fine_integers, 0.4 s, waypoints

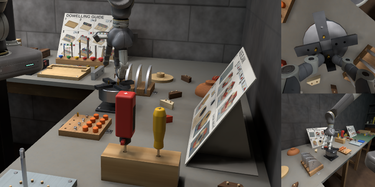R 450 293 142, -4 3 -100, -82 57 5, 15, tips 0 -20 175, 30 119 162, 0 18 178, -30 123 159. Camera 1241 -630 478, -57 76 -33, 80 61 3
44980,29279,14210,14423,-27642,-680,1523,0,-2007,17548,3034,11925,16185,0,1845,17815,-3034,12278,15880

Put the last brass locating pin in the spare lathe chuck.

44638,21477,15210,14403,-27630,-693,1502,0,-2095,17539,3034,12467,15730,0,1802,17808,-3034,12464,15708
